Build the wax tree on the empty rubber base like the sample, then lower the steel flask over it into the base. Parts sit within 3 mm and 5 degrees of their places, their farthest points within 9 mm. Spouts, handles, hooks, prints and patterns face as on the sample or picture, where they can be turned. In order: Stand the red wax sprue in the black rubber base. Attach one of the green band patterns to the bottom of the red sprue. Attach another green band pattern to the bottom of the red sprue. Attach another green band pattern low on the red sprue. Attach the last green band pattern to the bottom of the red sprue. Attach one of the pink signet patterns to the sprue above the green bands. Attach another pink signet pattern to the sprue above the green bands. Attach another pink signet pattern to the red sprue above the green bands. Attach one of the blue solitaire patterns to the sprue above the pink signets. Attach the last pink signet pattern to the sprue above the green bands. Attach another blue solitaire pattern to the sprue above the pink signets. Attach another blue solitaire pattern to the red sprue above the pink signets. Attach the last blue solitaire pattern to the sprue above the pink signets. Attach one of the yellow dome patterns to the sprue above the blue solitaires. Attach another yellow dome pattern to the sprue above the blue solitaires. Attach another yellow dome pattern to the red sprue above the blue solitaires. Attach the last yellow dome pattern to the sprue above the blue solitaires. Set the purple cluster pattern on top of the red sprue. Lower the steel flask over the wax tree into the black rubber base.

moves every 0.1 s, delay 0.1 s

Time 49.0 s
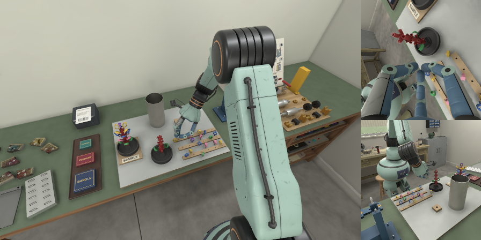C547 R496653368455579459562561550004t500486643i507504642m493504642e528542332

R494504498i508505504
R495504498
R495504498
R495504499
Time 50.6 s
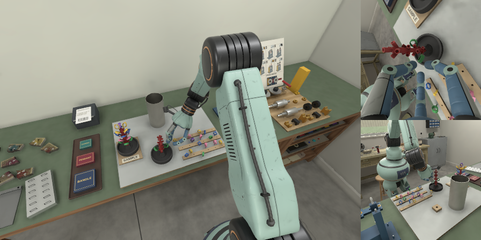C547 R488660366455579459562561550020t500482647i515509646m484509646e524546333

R499501500500500499500
R496506499
R494509498500500499500
R493510498
R493509498t500502499i498499499m502499499
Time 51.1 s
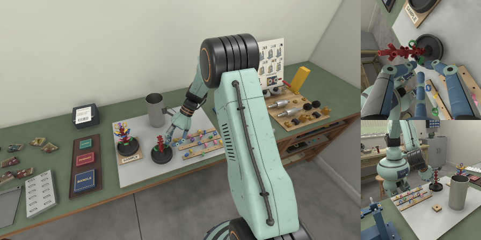C547 R486662366456580459562560550020t500482647i515509646m484509646e523547334

R495508499t500505498i494497497m506497497
R497506500t500501500i499500500m501500500
R498504500t500503499i496498498m504498498
R498502500t500504499i495497498m506497498
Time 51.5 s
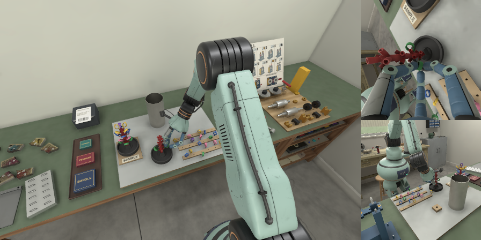C547 R484665365456580459563560550013t500485645i512507645m488507645e521549335

Rt500507497i492495496m509495496
R499501500i493496497
R499501499t500503499i498498499m502498499
R499500499
